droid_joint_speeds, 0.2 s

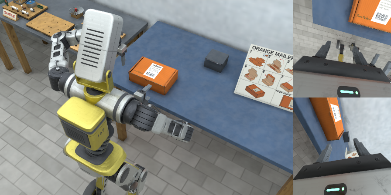R joints 36 26 -96 131 -46 -105 -6, 362 -56 131, 98 -1 -21, 21 0 98, 70. L joints 84 45 -74 107 89 -102 61, 426 183 203, 0 0 -100, -1 -100 0, 70. Torso joints 416. Base. Camera -539 -593 1285, 56 34 -75, 51 -86 -1

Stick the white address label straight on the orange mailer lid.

done
